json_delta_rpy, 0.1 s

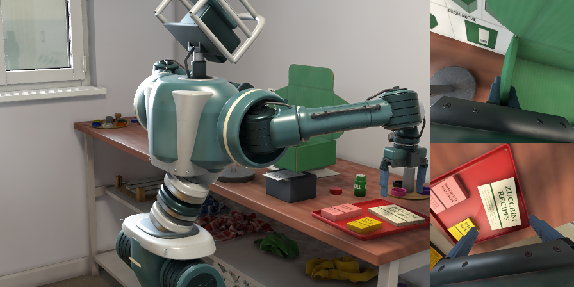R 542 -243 90, -1 0 -100, 97 -23 -1, 110. L 448 223 136, 51 -2 -86, -2 -100 1, 9. Base. Camera -773 -1261 577, 55 81 -22, 83 -56 1

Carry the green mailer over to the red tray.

{"right": {"position": {"x": 0.4, "y": 1.3, "z": -15.5}}, "left": {"grip": 0.00}}
